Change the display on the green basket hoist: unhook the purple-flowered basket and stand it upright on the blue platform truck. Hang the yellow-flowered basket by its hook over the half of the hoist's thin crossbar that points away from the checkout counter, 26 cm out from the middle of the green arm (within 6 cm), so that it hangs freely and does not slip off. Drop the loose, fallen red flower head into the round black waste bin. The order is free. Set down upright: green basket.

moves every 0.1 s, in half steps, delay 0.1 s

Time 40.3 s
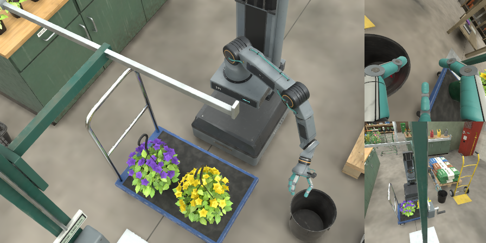C556 R577999456463549421407482532066t500452647i533519647m468519647e580896533

R382452528464530525500t500512500i495498500m505497500
R377452528464528525500t500512500i497498500m503498500
R376452529464528525500t500505500
R375452531465528524500t500507498i488493496m512493496
R373452530464526523500t500505500i499500500m501500500
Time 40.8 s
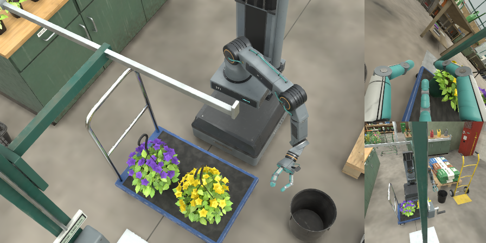C556 R552988462442522421419478554046t500465646i525514646m475514646e576898530

R372452532464526523500t500509498i491495497m509495497
R371454531464526523500t500502501i505503502m495503502
R372454532466524522500i504502501m496502501
R372454532466524522500
R372454532466522522500
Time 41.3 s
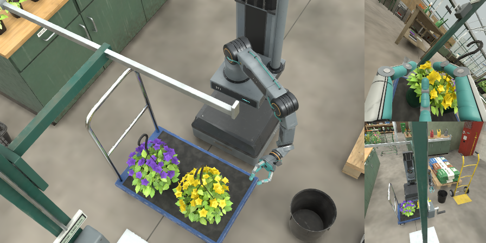C556 R525977469428494430432483571042t500470647i525514646m475514646e564903523

R371456531465522521500
R370458528465522521500
R367460524465520521500
R367462522465520524500
R370472512470516520500
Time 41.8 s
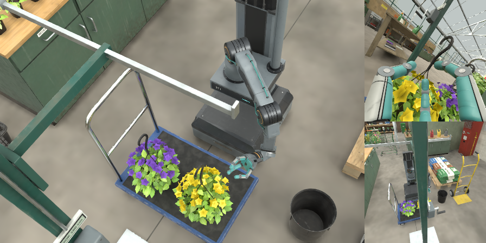C556 R498967474422468446445494583044t500470647i526515646m474515646e545909516

R380484495476512516500
R401498484485508510500
R429504479
R456506484
R477502491
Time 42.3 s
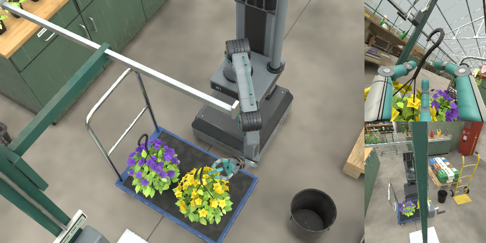C556 R479966472422456455450500587044t500470647i526515646m474515646e527916514

hold
hold
hold
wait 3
R481498489t500503499i497498499m503498499
R462498478t500512496i486492494m514492494
